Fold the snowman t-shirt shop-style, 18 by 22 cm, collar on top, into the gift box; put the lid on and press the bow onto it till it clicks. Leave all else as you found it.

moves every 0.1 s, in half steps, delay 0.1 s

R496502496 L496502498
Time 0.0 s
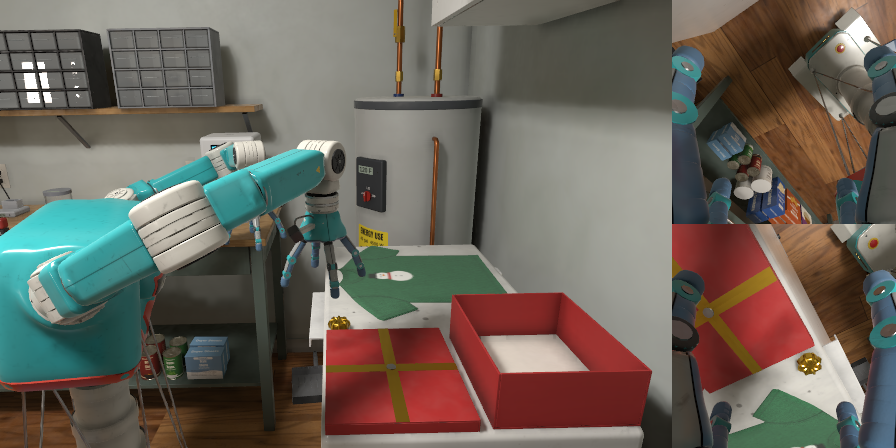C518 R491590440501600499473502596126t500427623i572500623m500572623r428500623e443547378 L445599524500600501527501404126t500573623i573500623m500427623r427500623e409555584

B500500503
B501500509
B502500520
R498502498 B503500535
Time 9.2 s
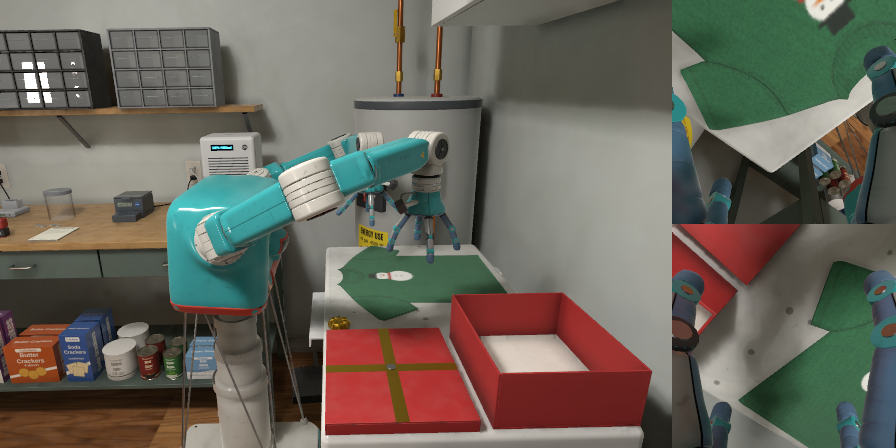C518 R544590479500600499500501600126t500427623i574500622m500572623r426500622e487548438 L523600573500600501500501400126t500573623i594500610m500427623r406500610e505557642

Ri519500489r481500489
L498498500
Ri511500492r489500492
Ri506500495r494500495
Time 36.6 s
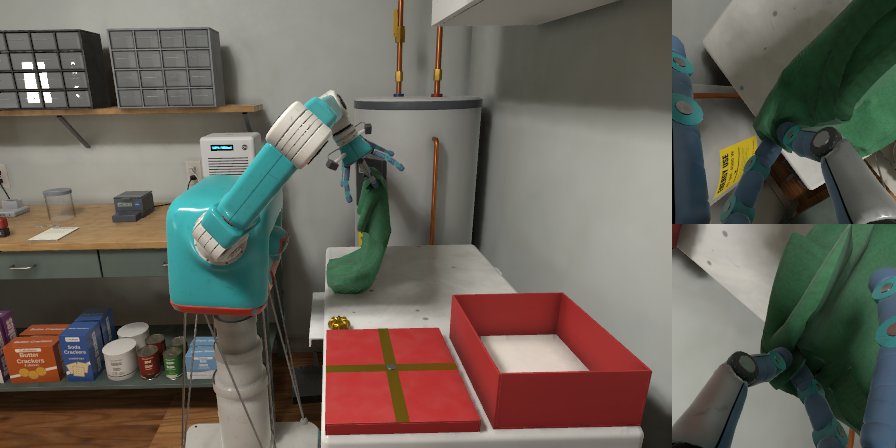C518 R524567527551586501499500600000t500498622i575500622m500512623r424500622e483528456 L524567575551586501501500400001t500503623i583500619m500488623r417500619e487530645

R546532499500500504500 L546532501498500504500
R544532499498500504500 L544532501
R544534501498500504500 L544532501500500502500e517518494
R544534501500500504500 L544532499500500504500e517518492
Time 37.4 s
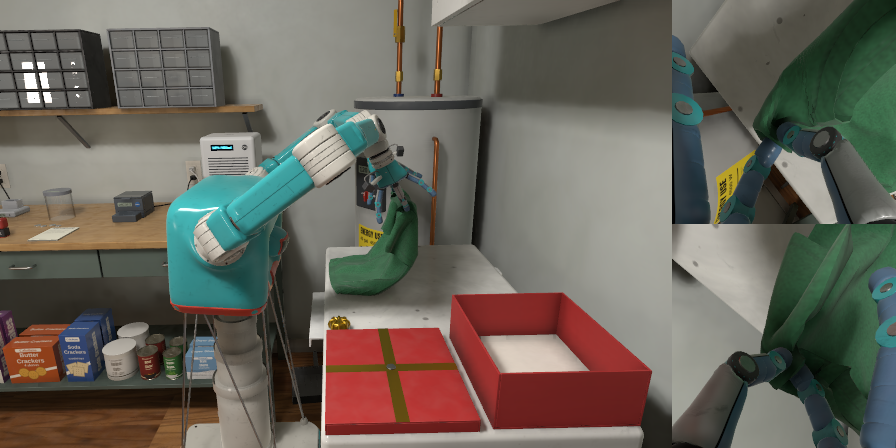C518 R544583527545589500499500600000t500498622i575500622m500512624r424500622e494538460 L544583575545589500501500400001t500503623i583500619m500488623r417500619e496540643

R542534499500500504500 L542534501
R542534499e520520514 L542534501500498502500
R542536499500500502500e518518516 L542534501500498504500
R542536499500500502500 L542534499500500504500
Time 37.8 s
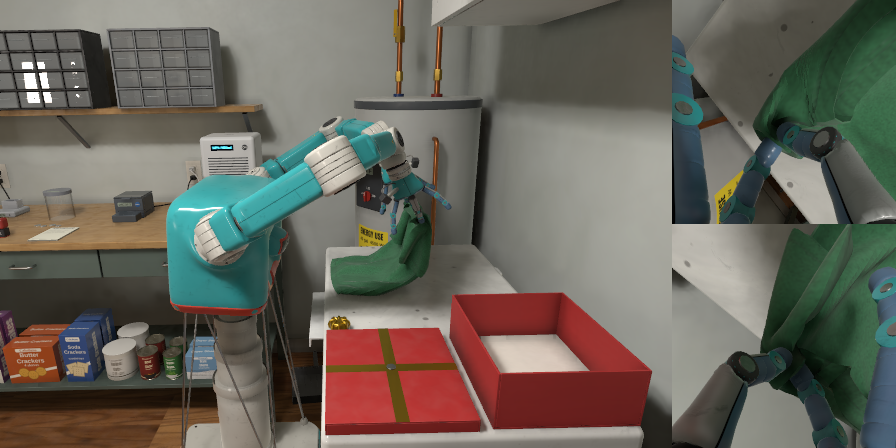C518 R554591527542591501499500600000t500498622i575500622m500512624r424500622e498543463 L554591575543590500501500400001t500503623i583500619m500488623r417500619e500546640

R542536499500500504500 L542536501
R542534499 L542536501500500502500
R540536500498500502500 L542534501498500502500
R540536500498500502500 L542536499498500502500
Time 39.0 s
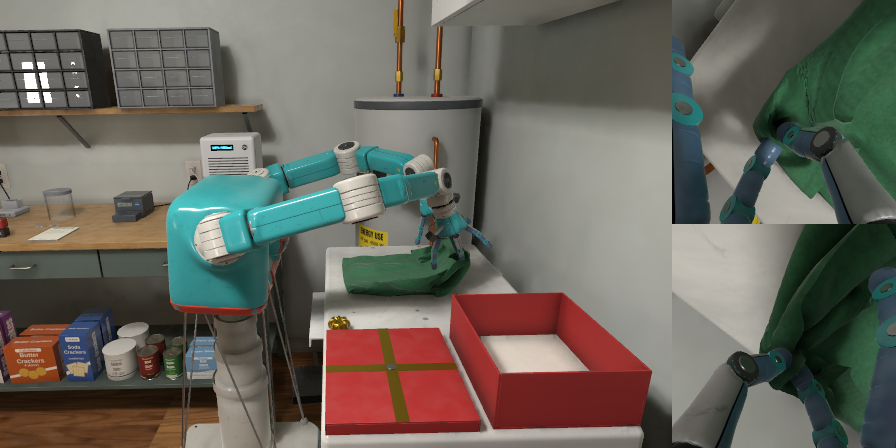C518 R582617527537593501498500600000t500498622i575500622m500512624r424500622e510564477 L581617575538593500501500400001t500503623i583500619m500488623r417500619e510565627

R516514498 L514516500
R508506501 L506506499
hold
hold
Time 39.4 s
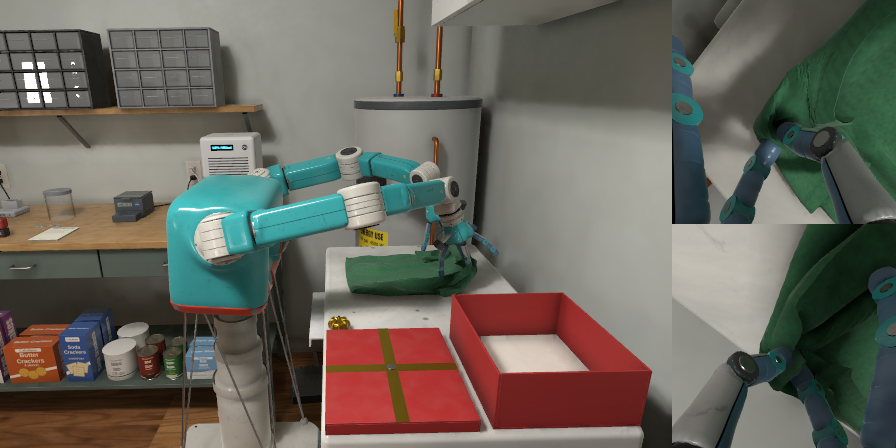C518 R585620527537593501498500600000t500498622i575500622m500512624r424500622e511566479 L584620575538593500501500400001t500503623i583500619m500488623r417500619e511567625

L498496502
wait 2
L498496500
hold
Lr503500502
Lr501500501
Lr517500508
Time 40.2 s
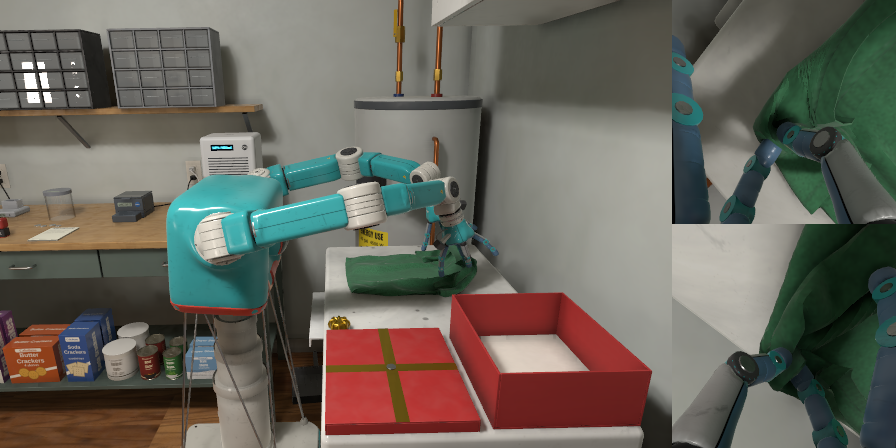C518 R585620527538593501498500600000t500498622i575500622m500512624r424500622e511566479 L584620575538593500501500400001t500503623i583500619m500488623r418500620e511567625

Lr522500509
Lr517500507
hold
hold
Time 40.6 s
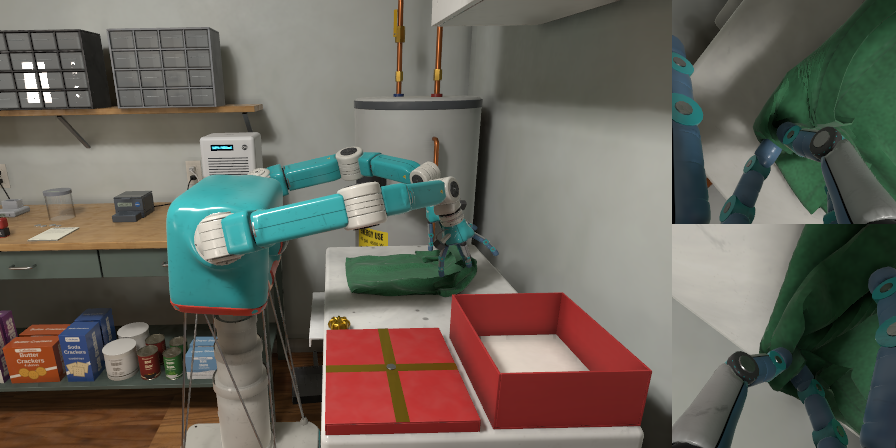C518 R585620527538593501498500600000t500498622i575500622m500512624r424500622e511566478 L584620575538593500501500400001t500503623i583500619m500488623r440500629e511567625

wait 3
Ri492500502
Ri479500506
Ri476500506
Ri476500504
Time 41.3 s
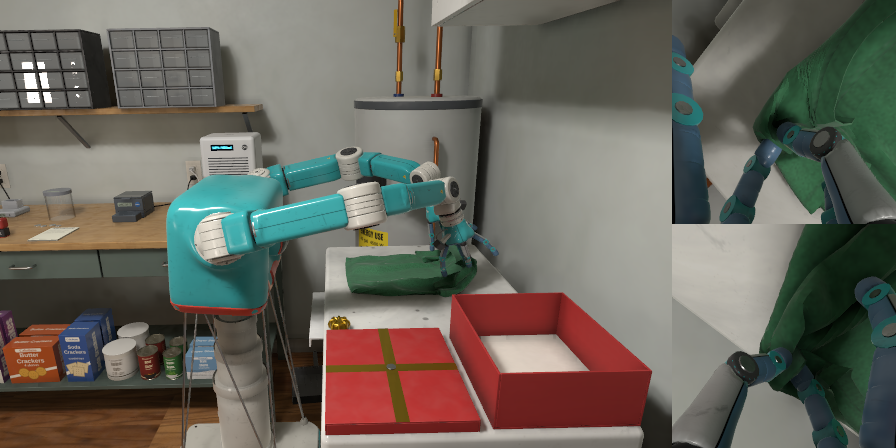C518 R585620527538593501498500600000t500498622i559500626m500512624r424500622e511566478 L584620575538593500501500400001t500503623i583500619m500488623r441500630e511567625

Ri478500501
Ri483500499
Ri488500498
Ri491500497
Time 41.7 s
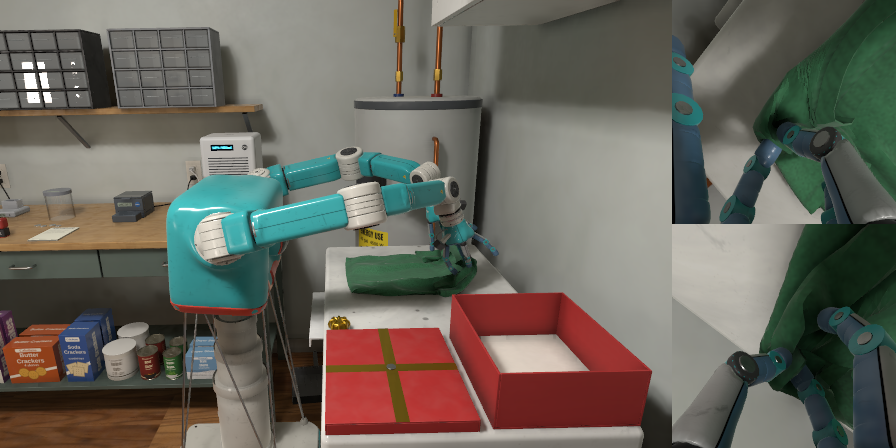C518 R585620527538593501498500600000t500498622i536500627m500512624r424500622e511566478 L584620575538593500501500400001t500503623i583500619m500488623r442500630e511567625

Ri492500497
Ri494500497
hold
hold
hold
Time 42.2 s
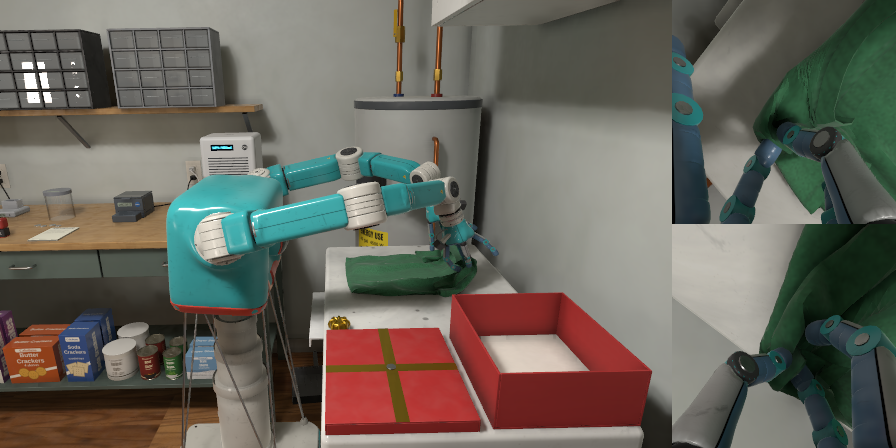C518 R585620527538593501498500600000t500498622i528500623m500512623r424500622e511566479 L584620575538593500501500400001t500503623i583500619m500488623r441500630e511567625

Lr490500497
Lr498500499
hold
hold
Lr498500499
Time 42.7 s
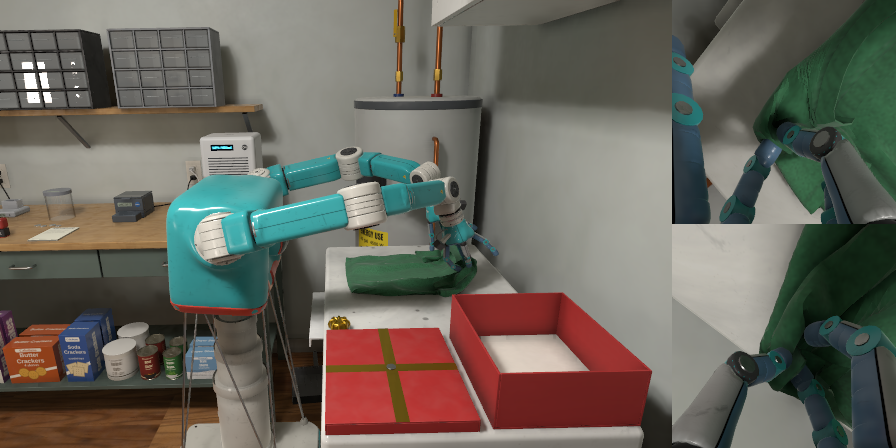C518 R585620527538593501498500600000t500498622i528500623m500512623r424500622e511566478 L584620575538593500501500400001t500503623i583500619m500488623r443500630e511567625

hold
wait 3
R506498499 L506498501
R516500500500502498500 L516500500500500498500
R526504499500500496500e500508520 L526504499499500494500
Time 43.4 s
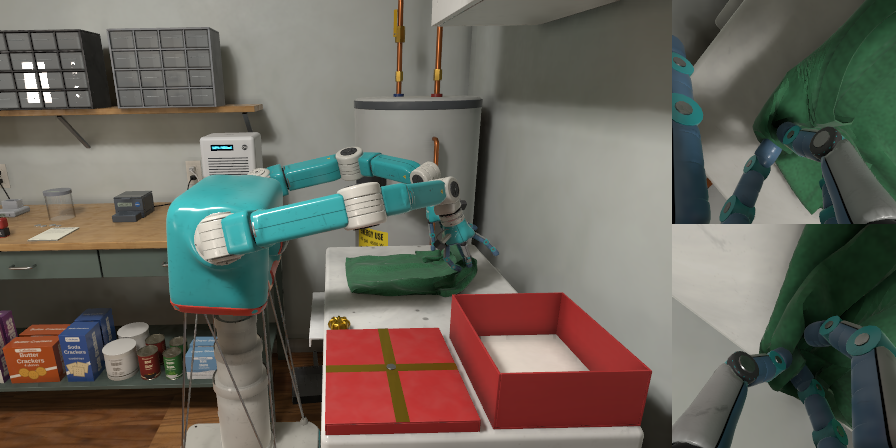C518 R586620527538593501499500600000t500498622i528500623m500512623r424500622e511567480 L585620575538592500501500400001t500503623i583500619m500488623r444500630e511568624

R532506501499500494500 L532506501
R534504500499500492500 L534506500501498494500
R532506501499500492500 L534504500501498492500
R530504499501500494500 L530502501499500492500
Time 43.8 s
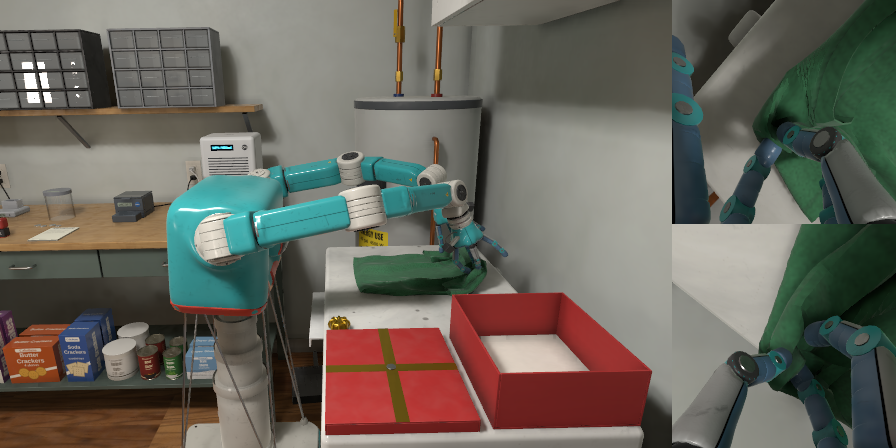C518 R593622527542591500499500600000t500498622i528500623m500512623r424500622e512571486 L593622575542591501501500400001t500503623i583500619m500488623r444500630e512572617

R528502499501500494500 L528502501499500494500
R522502500 L522502500
R514500498500500496500 L514500500500500496500
R506498499 L506498501
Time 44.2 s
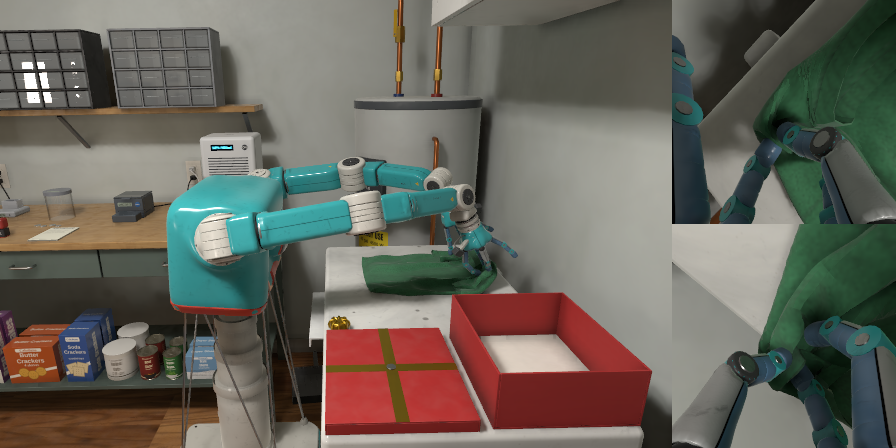C518 R599623527545589501499500600000t500498622i528500623m500512623r424500622e512574491 L598623575545589500501500400001t500503623i583500619m500488623r444500630e512575612

hold
hold
hold
hold
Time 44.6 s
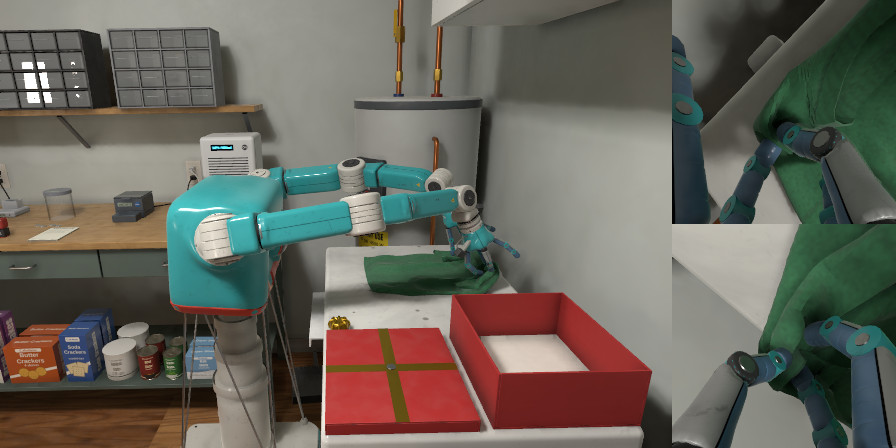C518 R600623527545589501498500600000t500498622i528500623m500512623r424500622e512574492 L599623575546589500501500400001t500503623i583500619m500488623r444500630e512575612

hold
R486484500500502502500 L486484500500500502500
R472470499 L472470501
R456454501498500504500 L456454501500500504500
R446446500499500506500 L446446500501500506500
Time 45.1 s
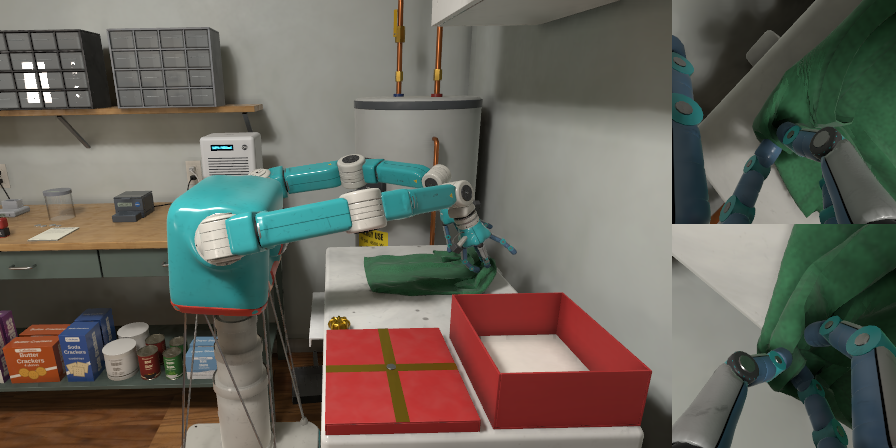C518 R594618527544590500499500600000t500498622i528500623m500512623r424500622e511569486 L594618575544590500501500400001t500503623i583500619m500488623r444500630e511570618

R444442500501500506500e488446459 L444442500501500506500
R443444498501500506500 L442442500499500506500
R444442500499500508500 L442442500499500508500
R442442500499500508500 L444444500501500508500
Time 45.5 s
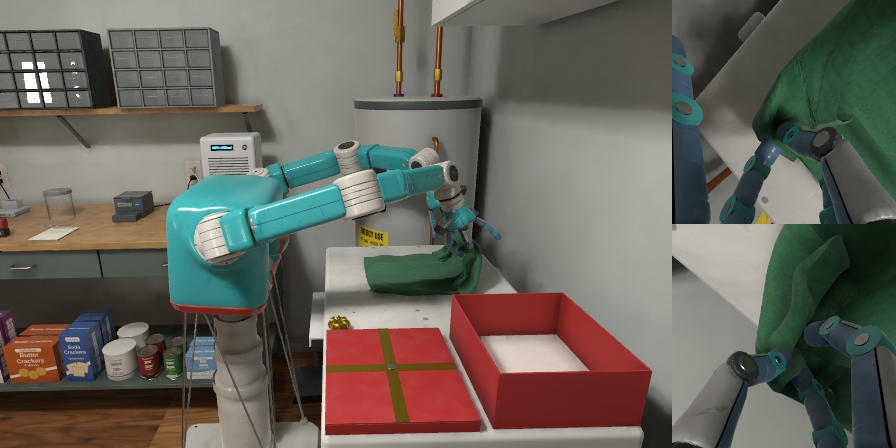C518 R582607527540592500499500600000t500498622i528500623m500512623r424500622e508558478 L582607575540592500501500400001t500503623i583500619m500488623r444500630e509560626

R444442500 L443442498
R443442498500500504500 L444442500500498504500
R444442500 L444442500
R446442500500500502500e476458480 L444442500500500502500
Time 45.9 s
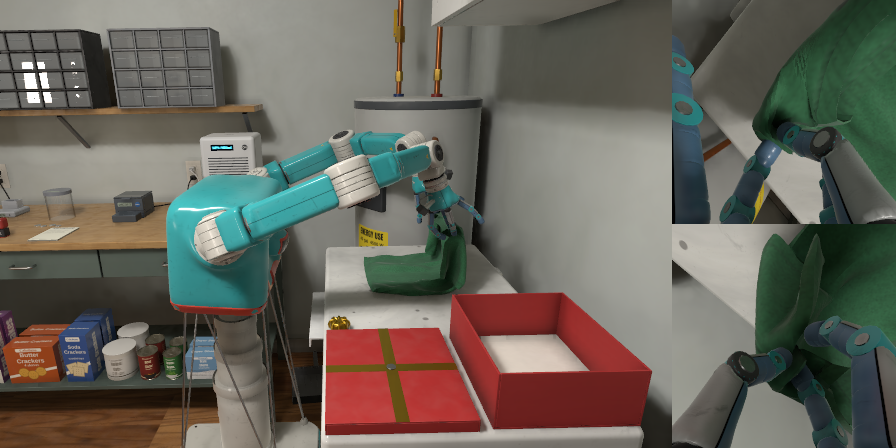C518 R570595527537593500499500600000t500498622i528500623m500512623r424500622e504550471 L570595575537593501501500400001t500503623i583500619m500488623r444500630e505552631

R446442500500500502500 L444442500500500502500
R444440500500500504500 L444442500500500502500e478464516
R444442500 L444442500498500504500e475462515
R444444500 L444444500
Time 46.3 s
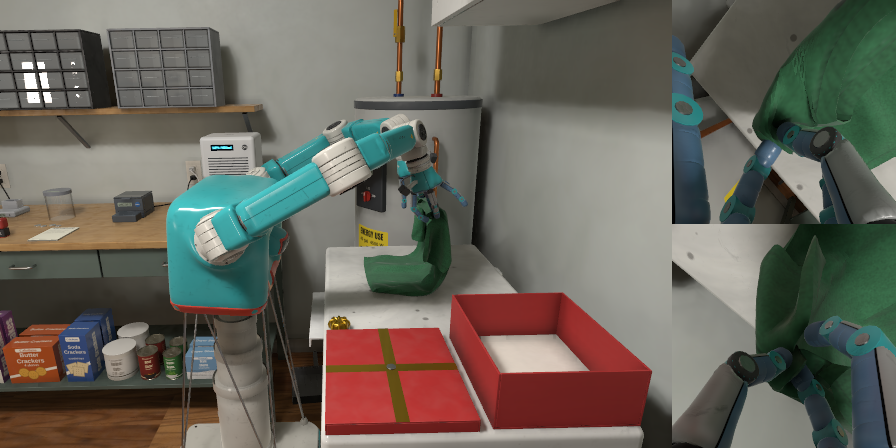C518 R559583527535594501499500600000t500498622i528500623m500512623r424500622e499542468 L558583575536593500501500400001t500503623i583500619m500488623r444500630e500544635

R444444500 L442444500
R442444500 L442444500
R441442498500500498500 L442444500502500496500
R442442500500500496500 L442444500501500494500
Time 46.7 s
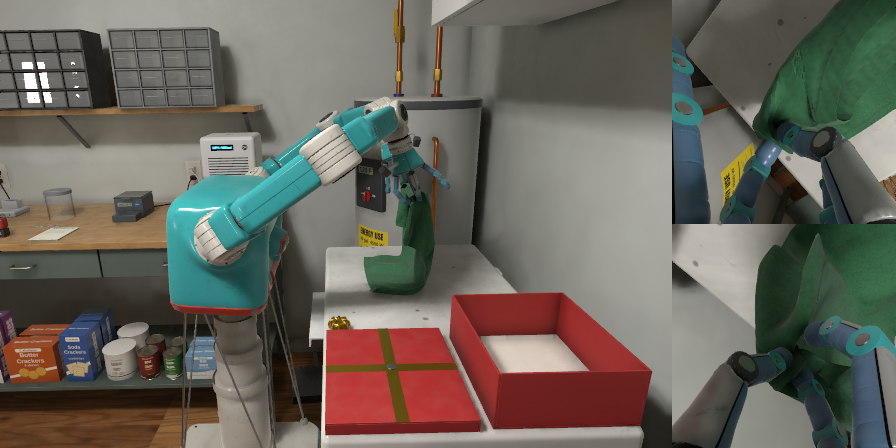C518 R547571527536593501499500600000t500498622i528500623m500512623r424500622e493536464 L546571575536593500501500400001t500503623i583500619m500488623r444500630e495537638

R442442500499500494500e466466488 L442442500499500494500
R440444500499500494500e464466488 L442442500499500494500
R439446498499500494500e466470488 L440446500501500494500
R439448498499500494500e469474489 L437450499501500494500
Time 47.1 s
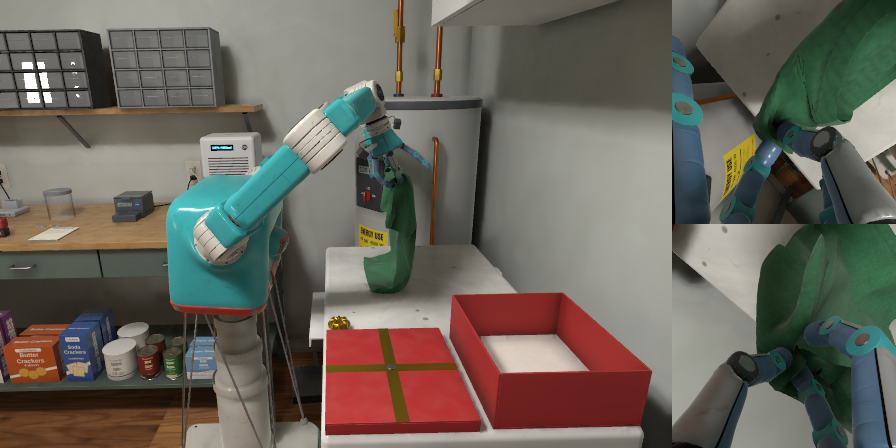C518 R534559527540592500499500600000t500498622i528500623m500512623r424500622e486529462 L534559575541591500501500400001t500503623i583500619m500488623r444500630e489530640

R437452499499500494500e469474489 L436452499499500494500
R434456501501500492500e466476488 L434456501499500494500
R432458499501500488500e464476486 L432460501501500490500
R430462500500500486500e462476488 L430462500500498486500
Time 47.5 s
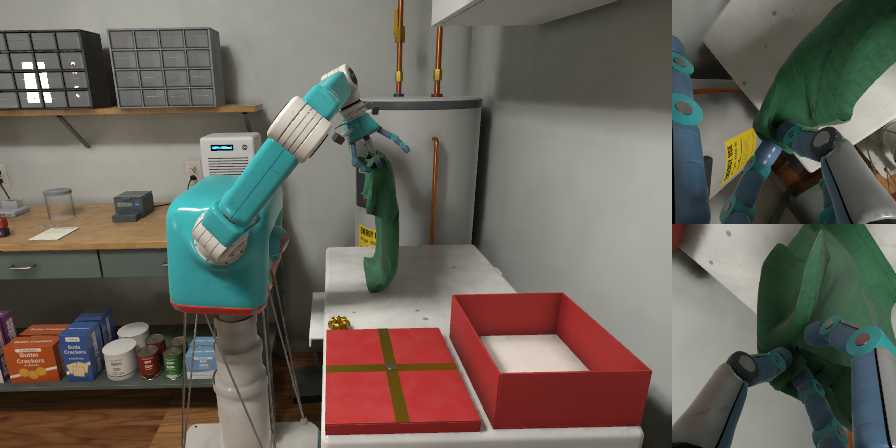C518 R521550527546589501499500600000t500498622i528500623m500512623r424500622e479523459 L520550575546589500500500400001t500503623i583500619m500488623r444500630e482524642

R426464500500500486500e459476488 L426464500500498484500
R424468500498500484500 L424470500500500484500
R423476498498500484500 L424476500500500484500
R422484500500500486500 L424484500500500484500
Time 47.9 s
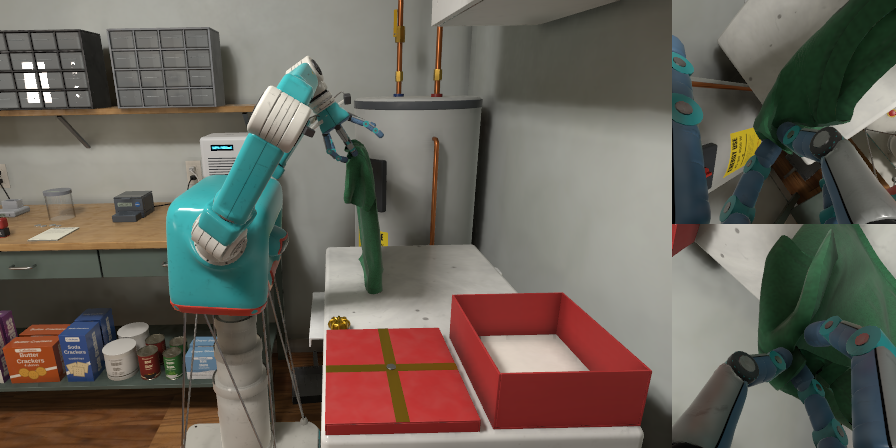C518 R505544527557582500499500600000t500498622i528500623m500512623r424500622e470518456 L504544575557582500501500400001t500503623i583500619m500488623r444500630e474519644

R422490500500500486500 L421492498500500486500
R424494500500500484500 L423496498500500486500e458476503
R428496500500500486500 L428496500498500486500
R434496499501500488500e460484498 L434496501499500488500
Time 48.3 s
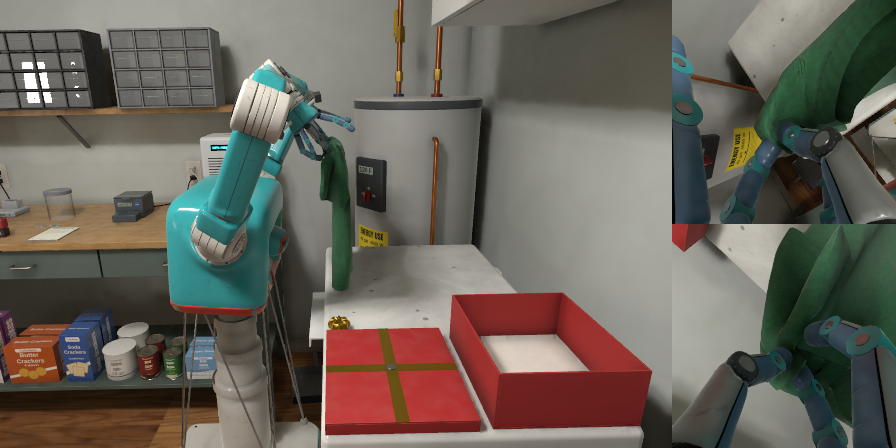C518 R489542527566575501498500600000t500498622i528500623m500512623r424500622e462515455 L488542574566575500501500400001t500503623i583500619m500488623r443500630e465514645

R450498499499502492500e466486500 L450498501501500492500
R464498500499502494500 L464498500501500494500
R482498500 L482498500
L494498501
